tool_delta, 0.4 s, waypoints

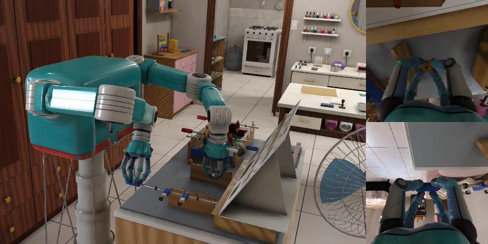R -135 579 1074, -13 86 -49, 45 -39 -80, 21, tips 0 -19 121, 20 0 123, 0 16 123, -15 0 122. L 136 599 1171, 0 100 0, 23 0 -97, 18, tips 0 15 123, 16 0 122, 0 -16 123, -16 0 123. Base. Camera 675, 1 33 94, 100 -4 0

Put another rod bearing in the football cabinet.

R500500500500500500485t500523486i463500472m500464471r533501473 L528440471500500492485t500485491i478500488m500523486r522500487 B500500500
